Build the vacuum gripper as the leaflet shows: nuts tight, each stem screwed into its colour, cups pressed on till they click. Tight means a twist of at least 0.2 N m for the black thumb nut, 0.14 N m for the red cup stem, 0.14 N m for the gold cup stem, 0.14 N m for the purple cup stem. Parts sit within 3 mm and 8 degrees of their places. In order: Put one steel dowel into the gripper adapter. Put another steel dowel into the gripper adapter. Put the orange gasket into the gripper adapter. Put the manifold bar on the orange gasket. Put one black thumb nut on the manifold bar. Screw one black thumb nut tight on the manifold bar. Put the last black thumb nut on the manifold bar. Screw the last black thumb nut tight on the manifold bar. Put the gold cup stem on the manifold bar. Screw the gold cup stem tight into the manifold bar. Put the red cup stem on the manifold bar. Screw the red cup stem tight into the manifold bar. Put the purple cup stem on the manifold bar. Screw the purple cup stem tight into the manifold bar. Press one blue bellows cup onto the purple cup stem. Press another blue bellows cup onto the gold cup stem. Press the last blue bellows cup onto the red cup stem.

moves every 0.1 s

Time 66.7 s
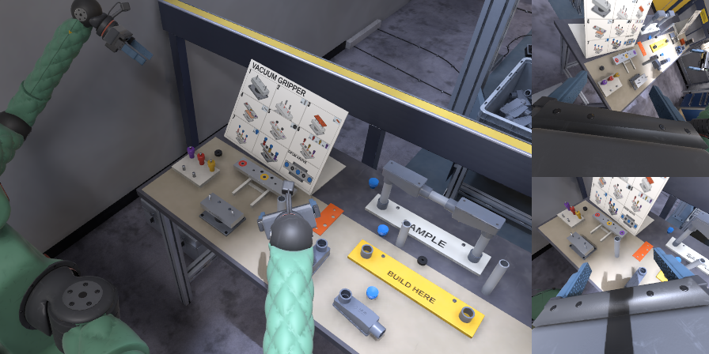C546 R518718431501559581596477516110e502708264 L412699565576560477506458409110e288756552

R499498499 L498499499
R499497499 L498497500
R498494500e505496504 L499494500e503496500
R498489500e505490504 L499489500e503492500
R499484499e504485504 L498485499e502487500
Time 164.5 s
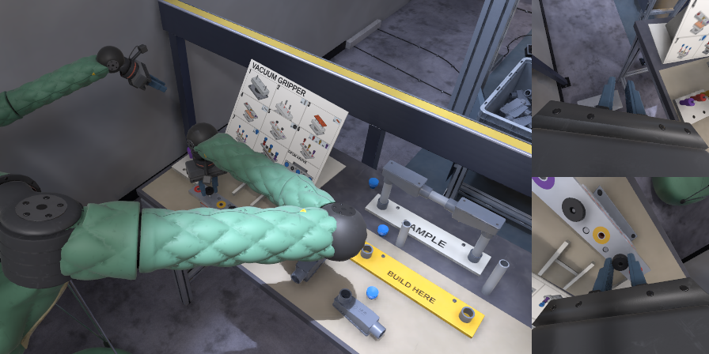C546 R461765488499600500407500462026e540688391 L412750601566570527538499407020e266735526

R500501499
R500502499
R499503499
R499503499
R500502499
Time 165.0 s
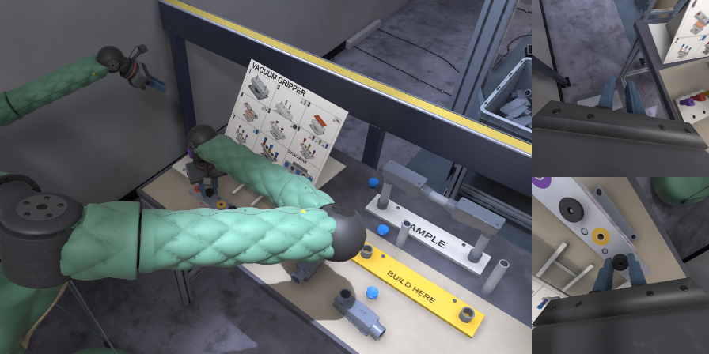C546 R461767488499600500407500462026e540689391 L412750601566570527538499407020e266735526

R500502499
R500504499
R499504499
hold
hold
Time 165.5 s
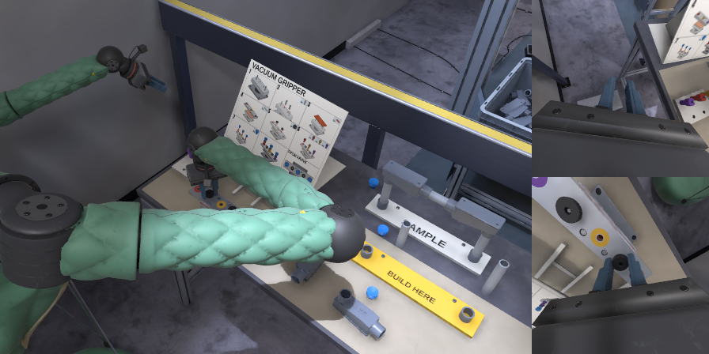C546 R461769488499600500407500462026e540690391 L412750601566570527538499407020e266735526

R500500499500522500500
R500500499500544500500
R500500499500553499500
R500500499500555499500e497512501
R500500499500554500500
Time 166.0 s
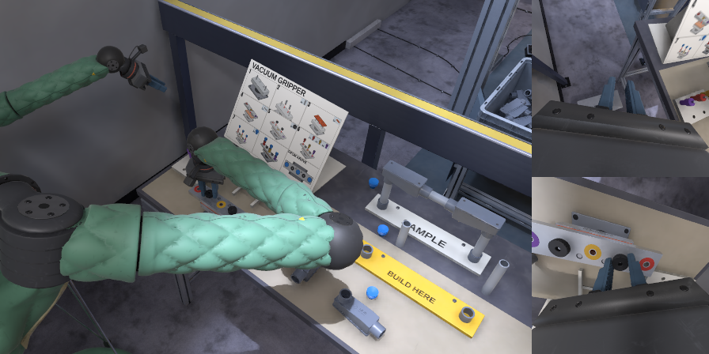C546 R461769488500600501405500531026e539694390 L412750601566570527538499407020e266735526

R500500499500555500500
R500500499500556500500
R500500499500555500500
R500500499500555500500
R500500499500555500500e495513501
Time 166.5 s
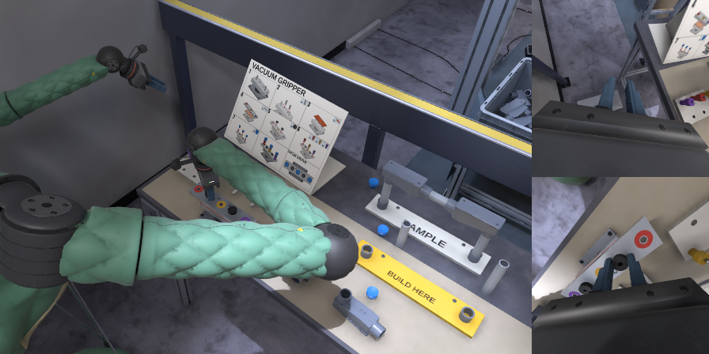C546 R461769488500600500475500597026e537701387 L412750601566570527538499407020e266735526

R500500499500556500500
R500500499500556500500
R500500499500554500500
R500500499500554500500
R500500499500554500500
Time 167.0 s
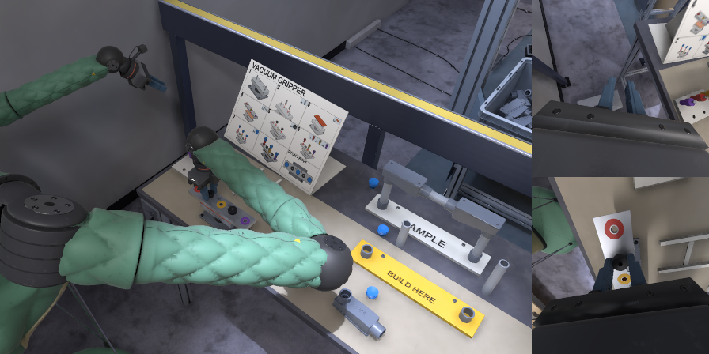C546 R461769487500600500568500573026e535709385 L412750601566570527538499407020e266735526

R500500499500555500500
R500500499500555500500e493515500
R500499499500555500500
R500499499500554500500
R500499499500554500500
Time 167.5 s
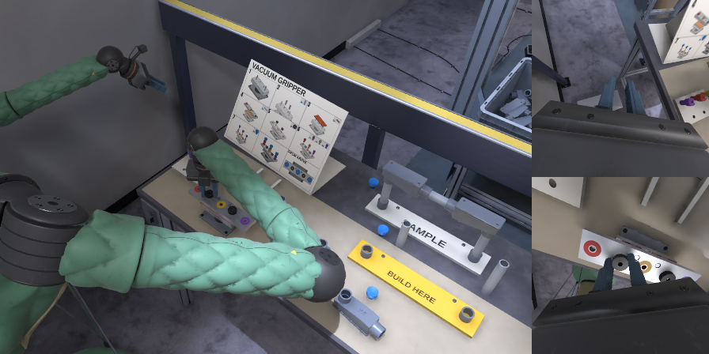C546 R461769487500600499598500481026e532716383 L412750601566570527538499407020e266735526

R500499499500554500500
R500499499500554500500
R500499499500555500500
R500499499500555500500e490517499
R500499499500555500500
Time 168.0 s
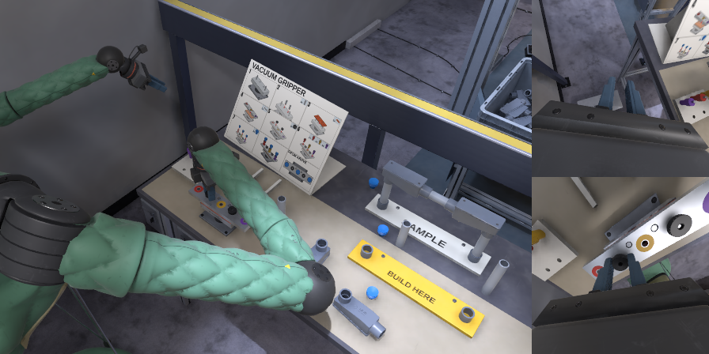C546 R461769487499600500537500407026e527726380 L412750601566570527538499407020e266735526

R500499499500554500500
R500499499500554500500
R500499499500550500510
R500499499500533500500
hold
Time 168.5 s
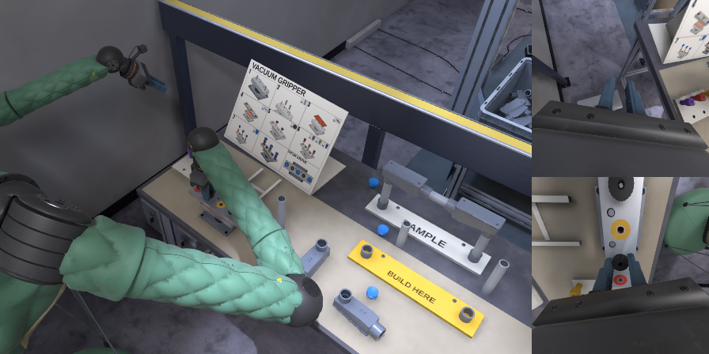C546 R461769488499600500453500412027e521735378 L412750601566570527538499407020e266735526

hold
R499499499500496500500
R499499499500477500500
R500499499500457500500
R500498499500448500500
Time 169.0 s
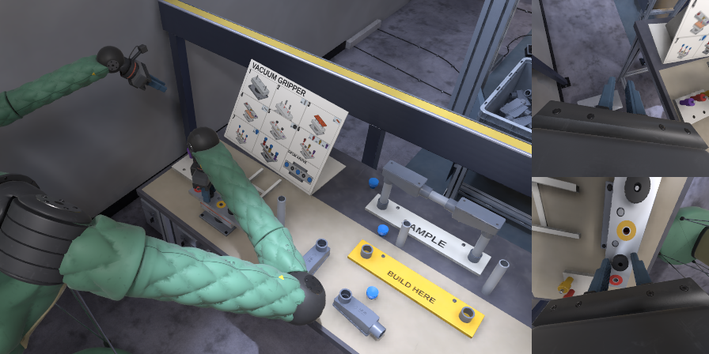C546 R461769487500600500473500404036e523732379 L412750601566570527538499407020e266735526

R499498499500445500500
R500499499500445501500
R500499499500445501500e511480508
R500498499501446500500
R500498499500445500500
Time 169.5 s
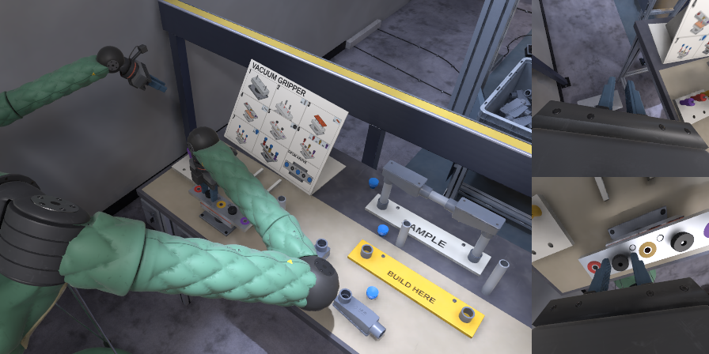C546 R461769487500600499568500426036e529721382 L412750601566570527538499407020e266735526

R500498499500445500500
R499498499500445500500
R499499499500444501500
R500499499500445501500
R500498499500445500500
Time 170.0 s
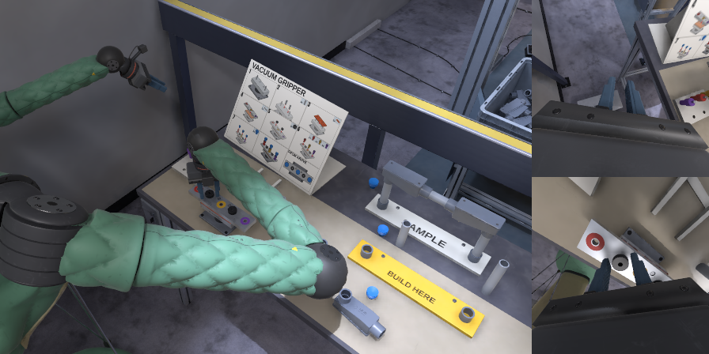C546 R461769487500600499596500528036e533713384 L412750601566570527538499407020e266735526

R500498499500444500500
R500499499500445500500e505484508
R500499499500445500500
R500498499500444500500
R499499499500445501500
